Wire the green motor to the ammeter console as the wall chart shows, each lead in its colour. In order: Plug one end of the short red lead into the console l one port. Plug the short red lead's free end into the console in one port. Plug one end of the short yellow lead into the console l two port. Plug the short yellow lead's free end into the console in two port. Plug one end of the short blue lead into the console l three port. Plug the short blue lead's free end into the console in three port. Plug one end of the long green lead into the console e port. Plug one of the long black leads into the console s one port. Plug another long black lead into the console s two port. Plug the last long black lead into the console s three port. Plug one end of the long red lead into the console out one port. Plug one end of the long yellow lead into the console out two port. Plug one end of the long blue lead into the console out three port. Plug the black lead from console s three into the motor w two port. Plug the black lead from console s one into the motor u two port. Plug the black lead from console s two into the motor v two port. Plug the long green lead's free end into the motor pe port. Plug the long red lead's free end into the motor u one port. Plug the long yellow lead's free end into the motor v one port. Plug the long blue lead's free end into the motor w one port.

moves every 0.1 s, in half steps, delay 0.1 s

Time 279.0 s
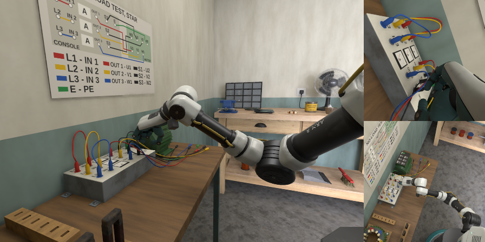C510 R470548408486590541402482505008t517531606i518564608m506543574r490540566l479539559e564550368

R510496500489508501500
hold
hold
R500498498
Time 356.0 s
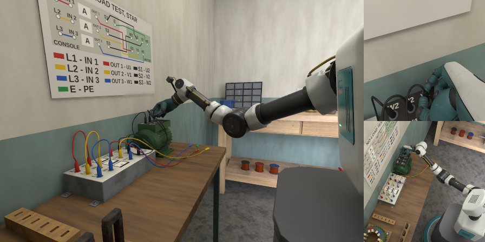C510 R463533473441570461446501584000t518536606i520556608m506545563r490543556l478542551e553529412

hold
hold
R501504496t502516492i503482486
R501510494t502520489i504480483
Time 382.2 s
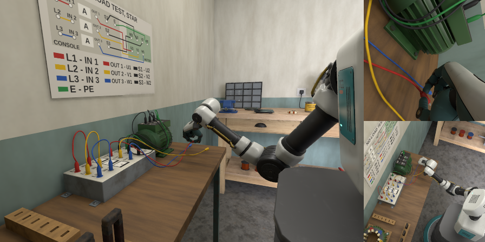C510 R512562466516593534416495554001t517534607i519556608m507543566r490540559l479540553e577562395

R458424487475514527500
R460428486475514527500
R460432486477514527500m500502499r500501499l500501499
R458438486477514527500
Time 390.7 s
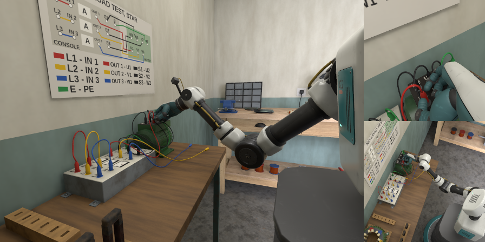C510 R467533453427562472462497593006t518532606i518563608m507543572r490541564l479539559e560552398

R498478493t500505500i501495500r500500502
Ri501495500
R501492496i501495500r500500499
Ri500495500
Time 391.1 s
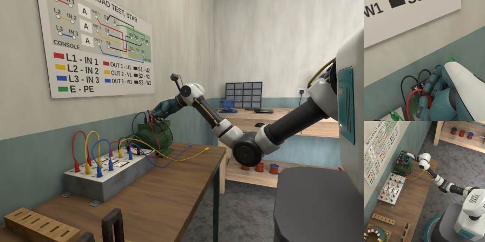C510 R466530452427562472462497593000t518536607i519558608m507543574r490540567l479539559e558550398

R500496498t500501500i500495500
R500500498t500502500i500495500
R502502499t500503500i501495499
R503504497t500504500i501495499
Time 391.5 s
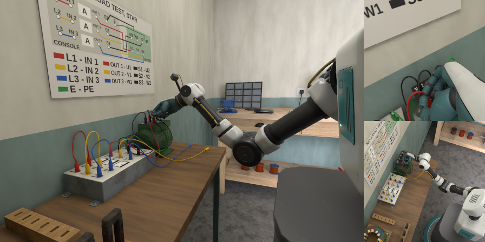C510 R466530452426562472462497592000t518537607i519552608m507543574r490540566l479539559e558550398

R503512497t500505499i500499499
R501522496t500506496i501494496
R501530496t502516489i503485489m500500497r500500497l500501498
R499538496t504524482i506477482l500500497
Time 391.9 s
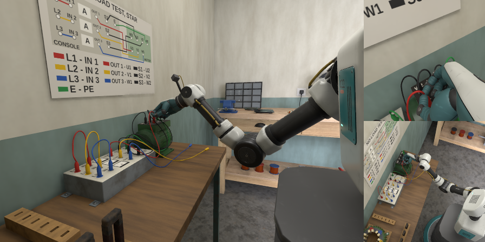C510 R466530452426561472462496592000t518539606i519552607m507543574r490540566l479539559e559551398

R500542498t504525481i506477481m500500497r500500497
R502548500t503524483i505478483m500500497r500500497l501501498
R504554501m500500497r500500497l501501498
R506558501m500500497r500500497l501501498
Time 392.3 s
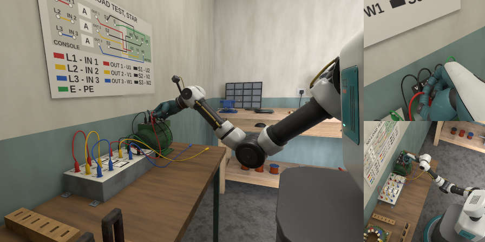C510 R466530452425560473462494592000t519541604i520550605m507543569r490540561l479540555e560552397

R504558499m500500497r500500497l500500498
Rm500500497l500500498
R497502503500500500500m500500497r500501497l500500498
Rm500500497l500501498
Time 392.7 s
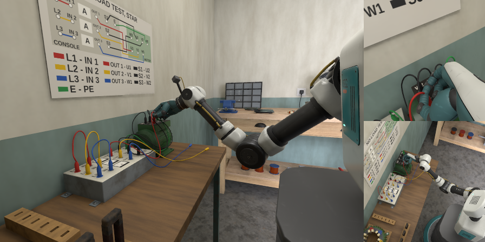C510 R466531452425560473462493592000t519541604i520550605m507543566r490540559l479540553e560552397

Rt503524482m500501498
Ri505478481m500501498r500501499
Rt503525481m500501499l500501499
Rr499501499
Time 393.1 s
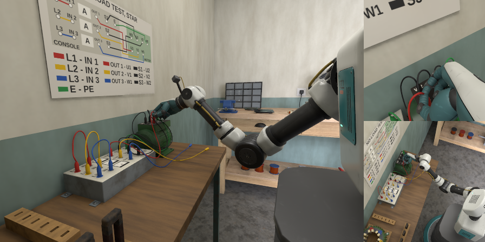C510 R466530452424560473462493592000t519541605i520549606m507544563r490542557l478541552e560552398

Rr499501499
R501504494497500497500
R503502486496500493500
R502508484496500493500
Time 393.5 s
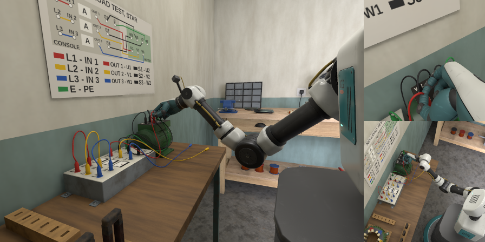C510 R466530452425560473462495592000t519541605i520550606m507545563r490542556l478542551e560552398

R501518488497500495500
R500528492
R501536494
R501544494
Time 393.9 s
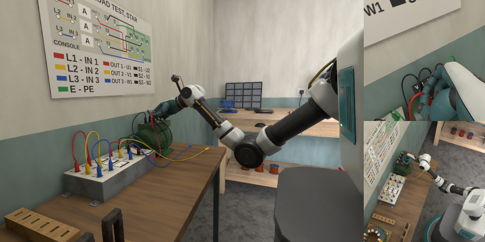C510 R466530451426561473462496593000t519541604i520550606m507545563r490543556l478542551e559551397

R503552495
R506556493t503524482
R504560491
Rt503523483i505476482
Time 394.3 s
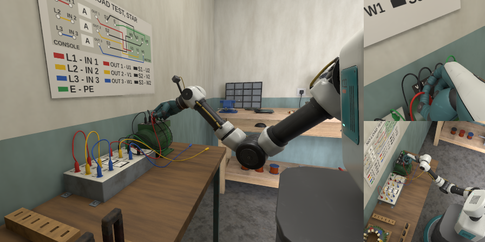C510 R466531451425560473462494592000t519543604i520552605m507545563r490543556l478542551e560552397

R498500501500500500500
R498500501i505475483
hold
Ri505476481
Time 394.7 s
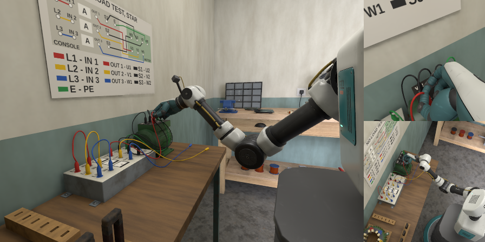C510 R466530452425560473462494592000t519543605i520551606m507545563r490543556l478542551e559552397

Rt503523481
R501504494501500496500
R501502494501500486500
R501502494502500476500
